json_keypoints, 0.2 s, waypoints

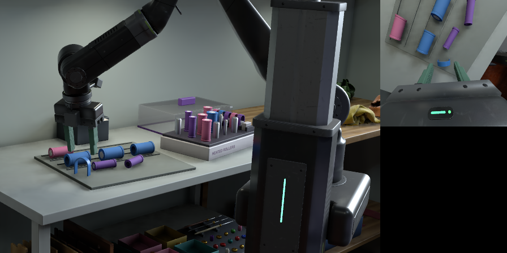R -105 545 80, 21 2 -98, 8 -100 0, 52. Base. Camera -1404 -274 514, 90 37 -23, 39 -92 6
{"arm": {"points": [-130.3, 543.6, 196.9, -108.0, 581.4, 79.5, -102.3, 509.6, 79.6]}, "base": [0.0, 0.0, 0.000]}

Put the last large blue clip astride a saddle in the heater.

{"arm": {"points": [-129.4, 543.7, 195.8, -107.4, 581.7, 78.4, -101.5, 509.9, 78.4]}, "base": [-0.3, -0.1, 0.000]}
